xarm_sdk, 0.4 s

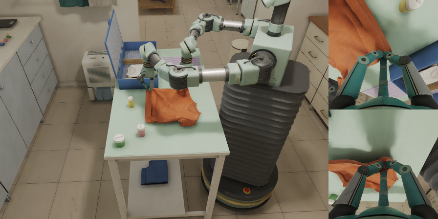R 432 108 945, 2 1 -100, -100 6 -2, 3, tips 0 -6 148, 9 7 148, -9 7 148. L 612 212 940, 2 -1 -100, 95 32 1, 1, tips 0 9 148, 9 -4 149, -7 -4 149. Base. Camera 55 1318 1855, 29 -69 -66, -92 -38 -1
right.set_servo_cartesian([431.5, 107.5, 945.4, -179.0, 0.6, -93.4])
right.set_gripper_position(18)
right.move_thumb(0.0, -5.9, 148.1)
right.move_index(8.9, 6.9, 147.8)
right.move_middle(-9.2, 6.8, 148.1)
left.set_servo_cartesian([611.7, 212.2, 939.9, 179.2, 0.7, 108.5])
left.set_gripper_position(8)
left.move_thumb(0.0, 9.0, 148.4)
left.move_index(8.5, -3.8, 148.7)
left.move_middle(-6.9, -3.7, 149.3)
base.move(0.0, 0.0, 0.0)

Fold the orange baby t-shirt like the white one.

right.set_servo_cartesian([419.0, 115.3, 995.0, -178.5, 0.9, -92.0])
right.set_gripper_position(0)
right.move_thumb(0.0, 6.1, 141.6)
right.move_index(-2.6, -2.2, 140.7)
right.move_middle(3.0, -2.1, 140.7)
left.set_servo_cartesian([605.6, 218.5, 986.0, 178.4, 1.1, 107.1])
left.set_gripper_position(0)
left.move_thumb(0.0, -3.2, 142.4)
left.move_index(-6.4, 4.4, 140.0)
left.move_middle(9.5, 5.7, 140.2)
